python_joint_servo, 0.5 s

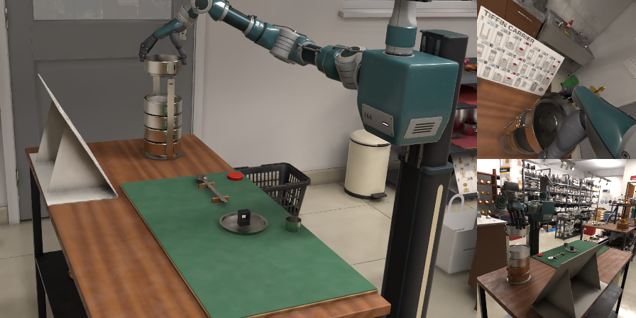R joints 62 87 -35 77 75 -77 9, 483 -618 316, 3 -2 -100, 93 -37 3, 96, tips 15 -18 120, 21 115 120, 4 115 122, -13 112 119, -28 104 103. Torso joints 655. Base. Camera 1129 1317 737, -41 -85 -34, -91 41 5
arm.servo_j([1.079, 1.515, -0.611, 1.350, 1.316, -1.350, 0.149])
arm.gripper.move(0.096)
arm.move_thumb(0.015, -0.018, 0.120)
arm.move_index(0.021, 0.115, 0.120)
arm.move_middle(0.004, 0.115, 0.122)
arm.move_ring(-0.013, 0.112, 0.119)
arm.move_little(-0.028, 0.104, 0.103)
torso.move(0.655)
base.move(0.000, 0.000, 0.000)

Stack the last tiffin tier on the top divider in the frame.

arm.servo_j([1.063, 1.529, -0.619, 1.363, 1.325, -1.324, 0.159])
arm.move_thumb(0.011, 0.004, 0.124)
arm.move_index(0.020, 0.098, 0.125)
arm.move_middle(0.004, 0.100, 0.125)
arm.move_ring(-0.012, 0.102, 0.122)
